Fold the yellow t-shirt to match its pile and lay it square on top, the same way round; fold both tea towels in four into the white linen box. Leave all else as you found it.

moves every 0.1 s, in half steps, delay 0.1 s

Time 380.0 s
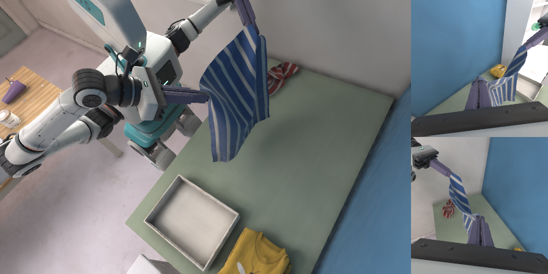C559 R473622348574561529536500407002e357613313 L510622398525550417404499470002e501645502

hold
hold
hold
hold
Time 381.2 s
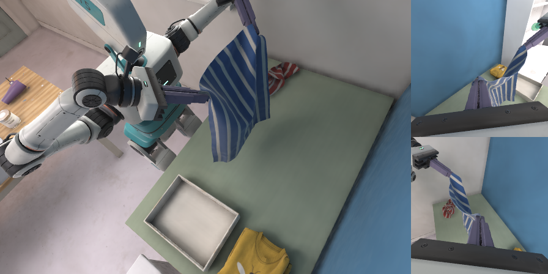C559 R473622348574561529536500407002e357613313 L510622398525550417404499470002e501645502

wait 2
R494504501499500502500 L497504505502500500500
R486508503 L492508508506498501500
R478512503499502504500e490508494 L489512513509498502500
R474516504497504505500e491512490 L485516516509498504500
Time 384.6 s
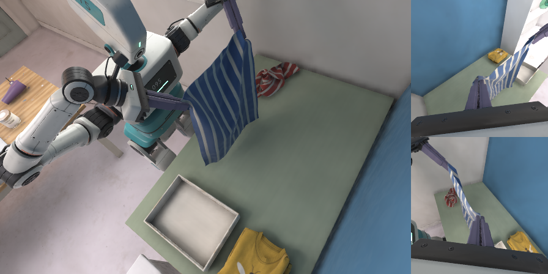C559 R458632351567571522532500405002e352619309 L501632408525567430406500467002e500643503

hold
hold
hold
hold
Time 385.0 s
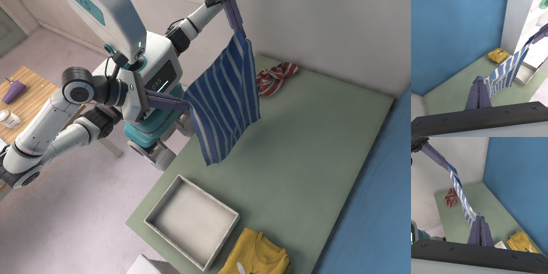C559 R458632351567571522532500405002e352619309 L501632408525567430406500467002e500643503

hold
hold
R509508494500502498500 L509508494
R521518485 L521518485498498499500
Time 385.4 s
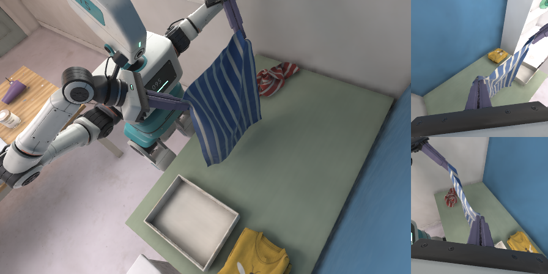C559 R458632351567571522532500405002e352619309 L501632408525567430406500467002e500643503

R533528474501504498500 L533528476e501514506
R540532468503506495500 L542534471498496499500e501514506
R541536467502506493500 L544536469496496499500
R543536467501506494500 L544536469496496499500
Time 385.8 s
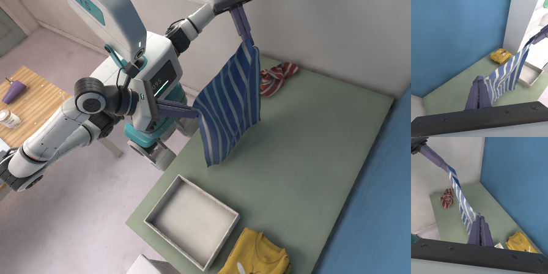C559 R466639345570569521528500404002e354622306 L509638402527565429406500465002e501647503

R543538467501506496500 L544538469496496499500
R543538467501504496500 L543538467495498497500
R541538467501504496500 L541538467495498497500
R541538467501504496500 L542538469496498499500
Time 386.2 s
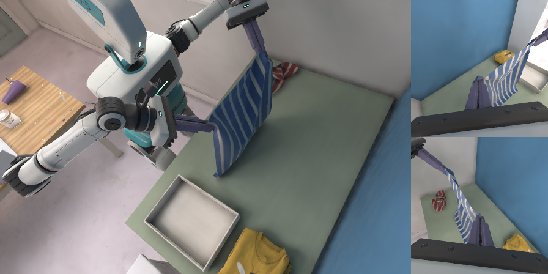C559 R475647338572566519525500403002e358626304 L519647395528563428407500463002e502651503

R542538469501504496500e517508494 L542538469496498499500
R542540469501504496500 L541538467495498497500
R542540469501504496500 L540540470495496497500
R541540467499504496500 L540540470493496498500
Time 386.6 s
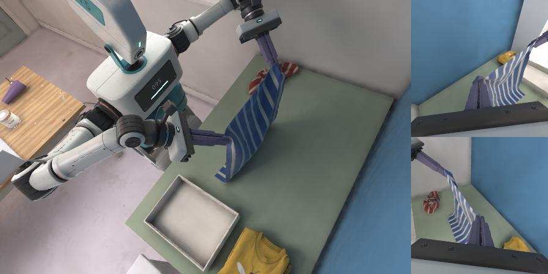C559 R485656331575564518523500403002e363628302 L528656388530561426407500462002e504655501

R541540467499506496500 L542540469
R540540470501506496500 L542540469496498499500e506510490
R540540470501504496500 L540540470495498497500
R540540470501502496500 L540540470495498497500
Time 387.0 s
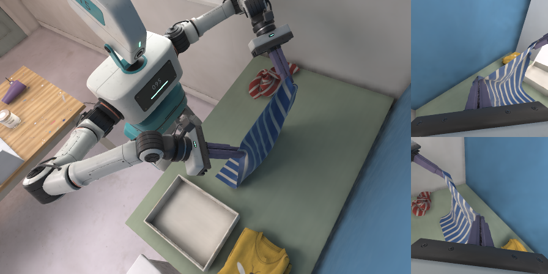C559 R494665324577562515520500402002e369632300 L538665381532558425408500461002e506658499

R542540469501502494500 L540540468496498499500
R541540467501504494500 L542540469496498499500
R540540470501504496500 L540540470
R540540470501502496500 L540542470497498497500
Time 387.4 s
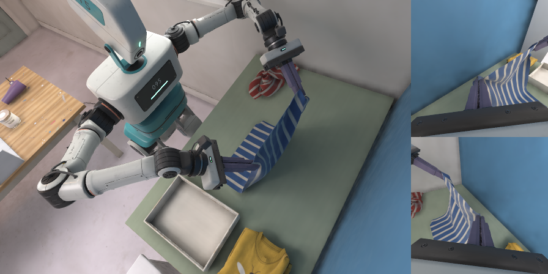C559 R503674317579559515518500402002e376637299 L547674374533555424408499460002e508662494

R540542470501502496500e531520499 L540542470495496497500
R540542470501504494500 L540542470
R540540470 L539542472496498499500
R540542470499502496500 L540540470495498497500
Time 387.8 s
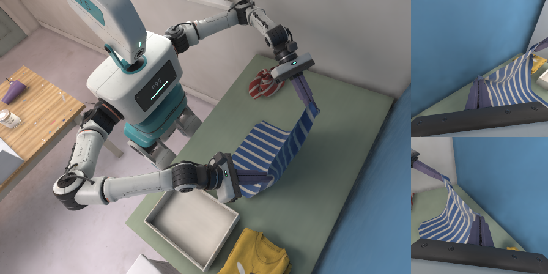C559 R512684311581556514517500401002e383643299 L556683367535553423409499459002e510666488

R540542470501504496500 L540542470
R538540470501504494500 L539542472498498499500
R531534476 L530532478e505508476
R522524482 L521522485498498499500
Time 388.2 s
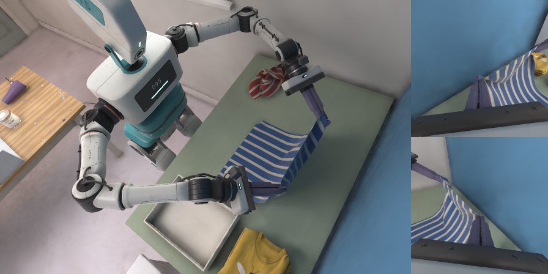C559 R521693304583554513515500401002e391651299 L564693361536551422409499458002e511670481

R510510491500502498500 L512508491
hold
hold
R500500500
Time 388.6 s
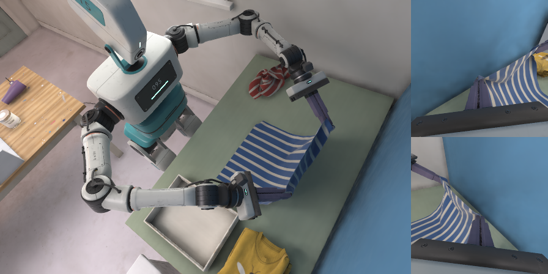C559 R523695303584553512514499401002e392652299 L566695359537550422410500457002e511670480

hold
hold
hold
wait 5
R493508506 L493510506
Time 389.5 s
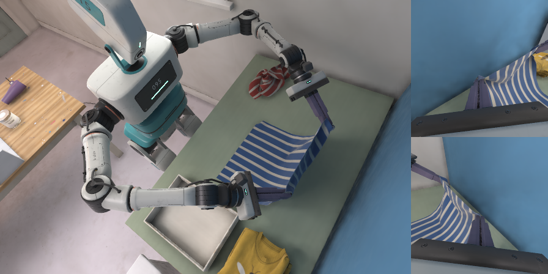C559 R523695303584553512514499401002e392652299 L566695359537550422410500457002e511670480

R485520514500500502500 L485520514502500501500
R474528521499500504500 L478530522505500503500
R467536526499500506500 L471538525507500502500
R464538529499500506500 L468540528507500502500
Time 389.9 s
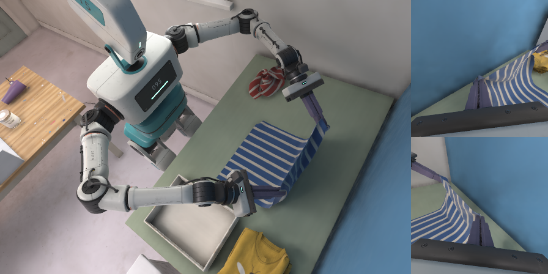C559 R518701307582555512514500401002e388650298 L561701363536553423410500457002e510672485

R462536530499500506500 L466536529507500504500
R460534530500500508500 L464534531507500504500
R458532531500500510500 L462534532507500504500
R459532533498500511500 L460530532507500504500
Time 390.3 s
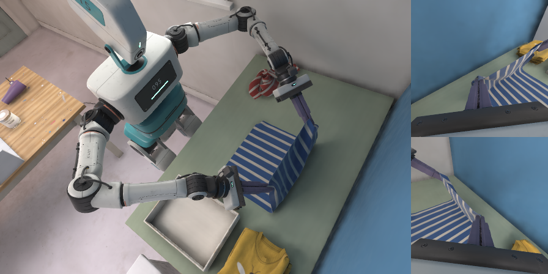C559 R509709314579560511514500401002e385645298 L553709370535558426410500457002e508673492

R457532533498500509500e485488499 L460528532507500502500
R457530533500500508500e477516489 L460530532507500502500
R459530533500500508500e476528485 L460530532507500504500
R459530533500500508500e481522490 L460530530507500504500
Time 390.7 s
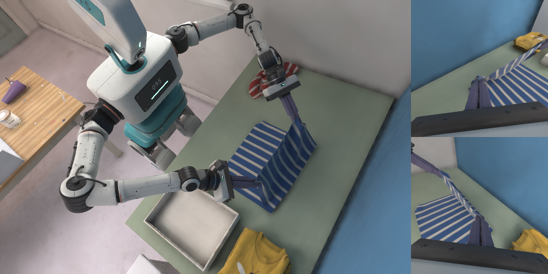C559 R499716321575565511514500401002e380646297 L544715377534562429410500457002e506673499

R460532530500500508500 L460532530507500504500
R460534530500500508500 L462534530507500502500
R460534530500500508500 L462534530507500502500
R460534530499500506500 L462536530507500502500
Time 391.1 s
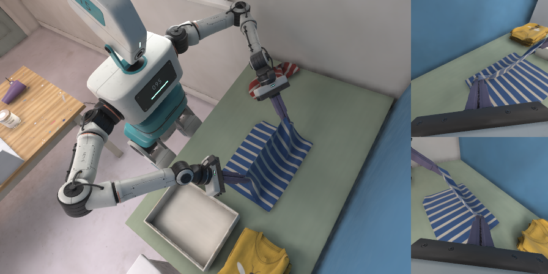C559 R490723328571569510514500401002e377649295 L536723384532566433410500457002e503674504

R460536530499500506500 L462536530505500503500
R460538528499500506500 L462538530505500505500
R461538528499500506500e493516496 L463536527507500504500
R463538527499500506500e497514497 L463538527507500502500
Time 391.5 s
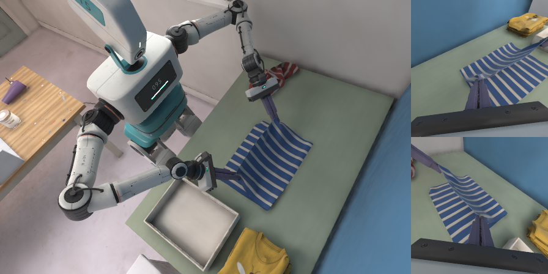C559 R481731334568572510514500401002e374653294 L527731390530570435410500457002e500675508

R461540528498500509500 L464540529507500502500
R461540528498500509500 L464540529505500503500
R465540527499500506500 L465540527507500502500
R465542525499500506500 L465542527507500504500
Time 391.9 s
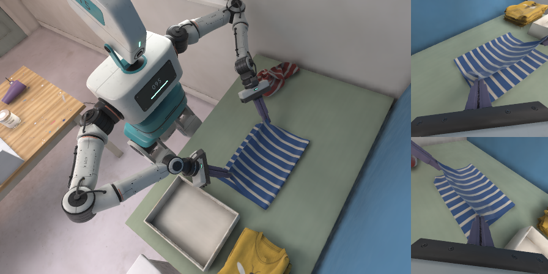C559 R473740340564576509514500401002e374659293 L519740397529573439410500457002e498676512

R466542523499500506500 L467542524507500504500
R472534519499500506500e504514499 L474534521
R480526513e506506501 L481526515502500501500
R492514508e504508501 L492514508502500501500
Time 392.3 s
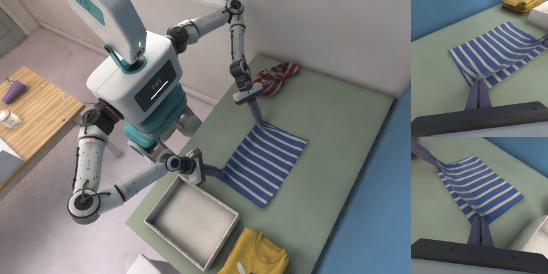C559 R467747344561579509514500401002e375663293 L513747401527576441410500457002e496677514

R497504503500500502500
L500498500
hold
hold
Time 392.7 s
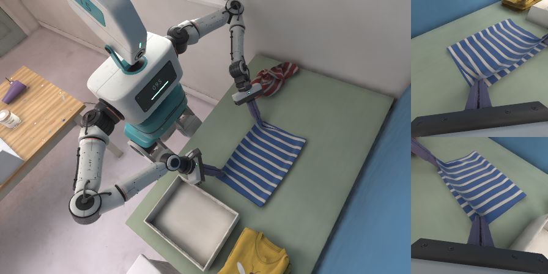C559 R467748344561579509515500401002e375663293 L513748402527577442410500457002e496678514

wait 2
R500500500500500500510 L500500500500500500510
R500500500500500500505 L500500500500500500505
R500500500500500500511 L500500500500500500511
R500498500
hold
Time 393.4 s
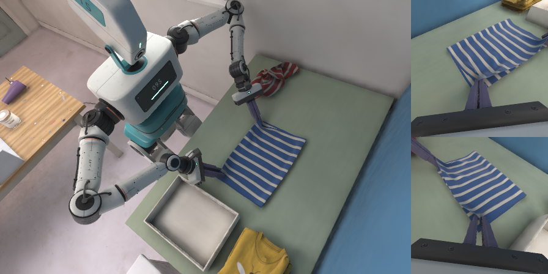C559 R467748344561579509515500401008e375663293 L513748402527577442409500458004e496678514

hold
hold
hold
R500500500500500500508 L500498502500500500508
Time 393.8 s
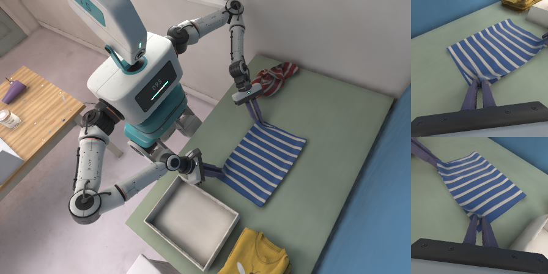C559 R467748344561579509515500401013e375663293 L513748402527577442409500458013e496678514

R498498500 L499496502
R494492499 L497492505
R485486497 L495486512
R477478497500500500503 L491476521500500500503
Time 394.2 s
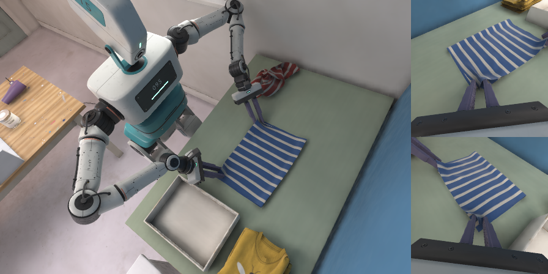C559 R466746344561579509515500401021e372662293 L512746403527577442409500458021e495676516

R470468497 L488468528
R474462496500502500500 L486466526500498500500
R483466496500506502500 L488468519502496501500
R501468496499510504503e509470502 L492472508505494503503
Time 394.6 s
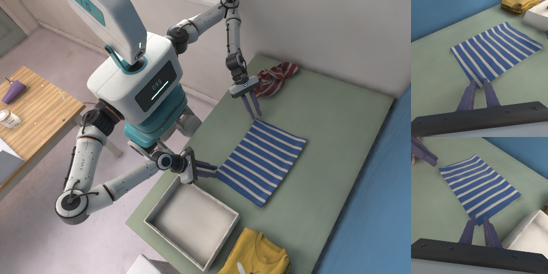C559 R460739344561579508513500401024e365658293 L509739408528577442410500456024e491672521

R525468492499516506500 L489474498507492504500
R544470487500520508500 L487476491507488504500
R558472486500522508500 L487480487509488504500
R567474486499522506503 L484482483510488506503
